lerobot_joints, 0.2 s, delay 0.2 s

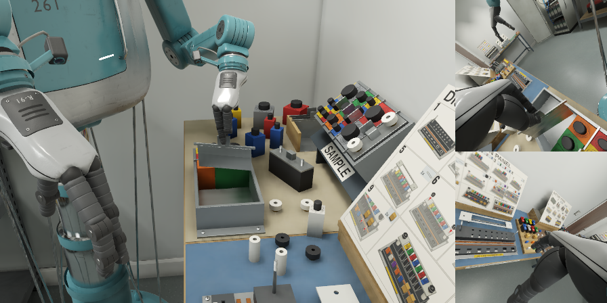R joints 31 26 -17 109 23 -93 23, 507 -253 272, 0 0 -100, 100 0 0, 96, tips 15 -12 123, 21 106 124, 4 106 125. L joints -6 25 -8 126 45 -80 -31, 321 182 154, 0 0 -100, -57 82 0, 0, tips 15 -38 124, 16 -52 126, 6 -44 64. Torso joints 503. Base. Camera 814 -390 512, -57 68 -46, 77 64 -1
{"right_j1.pos": 30.8, "right_j2.pos": 26.3, "right_j3.pos": -16.6, "right_j4.pos": 109.2, "right_j5.pos": 22.6, "right_j6.pos": -93.1, "right_j7.pos": 22.9, "right_grip.pos": 100, "right_thumb_x.pos": 15.0, "right_thumb_y.pos": -12.0, "right_thumb_z.pos": 123.1, "right_index_x.pos": 21.2, "right_index_y.pos": 105.6, "right_index_z.pos": 124.3, "right_middle_x.pos": 4.0, "right_middle_y.pos": 106.3, "right_middle_z.pos": 125.3, "left_j1.pos": -6.1, "left_j2.pos": 25.5, "left_j3.pos": -7.9, "left_j4.pos": 125.9, "left_j5.pos": 45.3, "left_j6.pos": -80.2, "left_j7.pos": -30.9, "left_grip.pos": 0, "left_thumb_x.pos": 15.1, "left_thumb_y.pos": -38.4, "left_thumb_z.pos": 124.4, "left_index_x.pos": 16.5, "left_index_y.pos": -52.0, "left_index_z.pos": 125.8, "left_middle_x.pos": 6.4, "left_middle_y.pos": -44.0, "left_middle_z.pos": 64.2, "t1.pos": 503.2, "forward.pos": 0.0, "left.pos": 0.0, "turn_left.pos": 0.0}

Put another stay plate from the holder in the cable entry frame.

{"right_j1.pos": 30.8, "right_j2.pos": 26.3, "right_j3.pos": -16.7, "right_j4.pos": 109.2, "right_j5.pos": 22.6, "right_j6.pos": -93.1, "right_j7.pos": 22.9, "right_grip.pos": 100, "right_thumb_x.pos": 15.0, "right_thumb_y.pos": -12.0, "right_thumb_z.pos": 123.1, "right_index_x.pos": 21.2, "right_index_y.pos": 105.6, "right_index_z.pos": 124.3, "right_middle_x.pos": 4.0, "right_middle_y.pos": 106.3, "right_middle_z.pos": 125.3, "left_j1.pos": -5.6, "left_j2.pos": 24.6, "left_j3.pos": -8.9, "left_j4.pos": 124.2, "left_j5.pos": 44.3, "left_j6.pos": -79.3, "left_j7.pos": -31.0, "left_grip.pos": 0, "left_thumb_x.pos": 16.8, "left_thumb_y.pos": -45.4, "left_thumb_z.pos": 122.4, "left_index_x.pos": 17.4, "left_index_y.pos": -45.4, "left_index_z.pos": 123.0, "left_middle_x.pos": 6.4, "left_middle_y.pos": -44.0, "left_middle_z.pos": 64.1, "t1.pos": 503.2, "forward.pos": 0.0, "left.pos": -0.1, "turn_left.pos": 0.0}
